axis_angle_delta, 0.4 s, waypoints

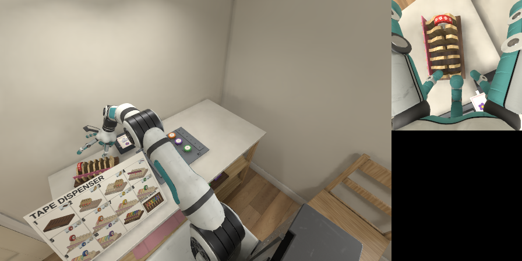R 795 122 907, 14 47 -87, 13 -88 -45, 103, tips 0 -119 127, 112 -37 129, 23 32 147, 12 -17 93, -39 -12 147. Base. Camera 5 131 1599, 54 -50 -68, -67 -74 0

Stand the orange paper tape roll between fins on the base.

position: -3.1 -16.3 -1.4; rotation: -0.93 0.33 -0.17 10.5; gripper: 10.4; thumb: 0.0 0.1 0.0; index: 0.0 0.0 -0.1; middle: 0.0 0.1 0.0; ring: 0.0 0.0 0.0; little: 0.0 0.0 0.1
base: 0.0 0.0 0.0
